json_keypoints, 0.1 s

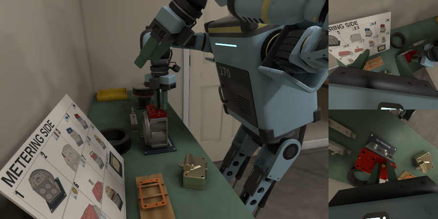R 403 34 1012, 0 1 -100, -69 72 1, 20. L 471 274 1217, 55 -35 -76, -54 -84 0, 75. Base. Camera 535 779 1276, -18 -92 -35, -98 20 -3
{"right": {"points": [403.7, 33.7, 1131.9, 416.9, 20.1, 1011.8, 389.4, 48.8, 1012.1]}, "left": {"points": [405.9, 316.5, 1308.4, 445.8, 234.7, 1217.0, 497.1, 314.1, 1217.2]}, "base": [0.0, 0.0, 0.000]}

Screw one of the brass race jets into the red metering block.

{"right": {"points": [403.7, 33.6, 1131.9, 410.2, 27.4, 1011.8, 396.1, 41.5, 1012.0]}, "left": {"points": [405.7, 316.7, 1308.5, 445.6, 234.9, 1217.1, 497.0, 314.3, 1217.4]}, "base": [0.1, 0.0, 0.000]}
